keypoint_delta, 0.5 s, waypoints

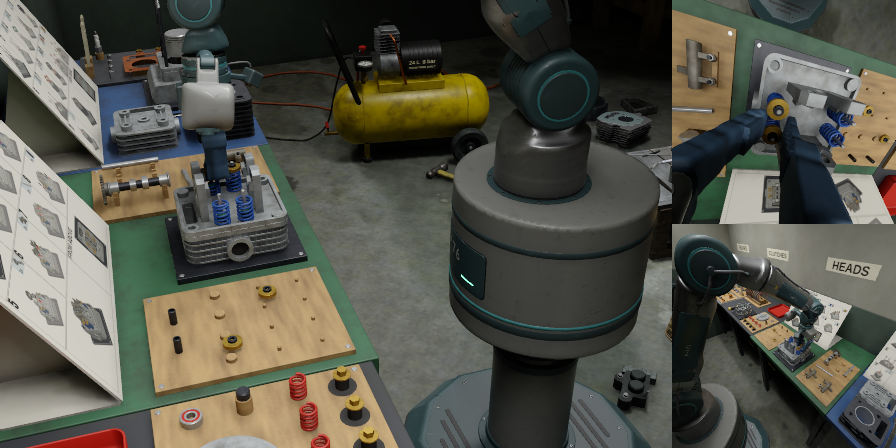R -199 538 1078, 2 99 -16, 21 -17 -96, 23. Base. Camera 635, -2 51 86, 100 4 0

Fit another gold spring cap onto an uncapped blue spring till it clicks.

R500497500497502513504496484 B500500500
